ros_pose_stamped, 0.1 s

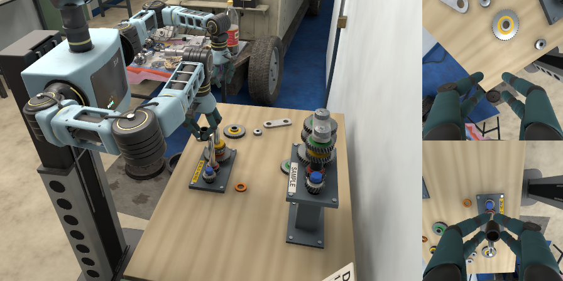R 385 -23 211, -1 0 -100, -100 9 1, 4, tips 19 -12 128, 19 9 127, -19 20 131, -19 -20 131. L 367 385 167, 1 0 -100, -65 -76 0, 29, tips 18 22 131, 19 -23 131, -19 -23 132, -19 23 131. Base. Camera 605 -865 828, -18 78 -60, 98 19 -5
right_pose: {position: {x: 0.3848, y: -0.0227, z: 0.2114}, orientation: {x: 0.674, y: -0.738, z: -0.001, w: 0.003}}
right_gripper: {position: 0.0044}
right_thumb: {thumb_x: 0.0186, thumb_y: -0.0117, thumb_z: 0.1283}
right_index: {index_x: 0.0186, index_y: 0.0089, index_z: 0.1271}
right_middle: {middle_x: -0.0186, middle_y: 0.0204, middle_z: 0.1306}
right_ring: {ring_x: -0.0186, ring_y: -0.0200, ring_z: 0.1308}
left_pose: {position: {x: 0.3669, y: 0.3845, z: 0.1665}, orientation: {x: -0.937, y: 0.349, z: -0.002, w: 0.001}}
left_gripper: {position: 0.0289}
left_thumb: {thumb_x: 0.0183, thumb_y: 0.0225, thumb_z: 0.1312}
left_index: {index_x: 0.0186, index_y: -0.0227, index_z: 0.1310}
left_middle: {middle_x: -0.0186, middle_y: -0.0233, middle_z: 0.1316}
left_ring: {ring_x: -0.0186, ring_y: 0.0235, ring_z: 0.1308}
base: {forward: 0.0000, left: 0.0000, turn_left: 0.000}

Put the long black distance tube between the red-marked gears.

right_pose: {position: {x: 0.3967, y: 0.0045, z: 0.2189}, orientation: {x: 0.690, y: -0.723, z: -0.001, w: 0.000}}
right_gripper: {position: 0.0043}
right_thumb: {thumb_x: 0.0186, thumb_y: -0.0115, thumb_z: 0.1282}
right_index: {index_x: 0.0186, index_y: 0.0089, index_z: 0.1270}
right_middle: {middle_x: -0.0186, middle_y: 0.0081, middle_z: 0.1265}
right_ring: {ring_x: -0.0186, ring_y: -0.0070, ring_z: 0.1265}
left_pose: {position: {x: 0.3671, y: 0.3843, z: 0.1665}, orientation: {x: -0.937, y: 0.349, z: -0.003, w: 0.001}}
left_gripper: {position: 0.0294}
left_thumb: {thumb_x: 0.0183, thumb_y: 0.0223, thumb_z: 0.1306}
left_index: {index_x: 0.0186, index_y: -0.0230, index_z: 0.1311}
left_middle: {middle_x: -0.0186, middle_y: -0.0234, middle_z: 0.1315}
left_ring: {ring_x: -0.0186, ring_y: 0.0234, ring_z: 0.1308}
base: {forward: 0.0002, left: 0.0000, turn_left: 0.000}
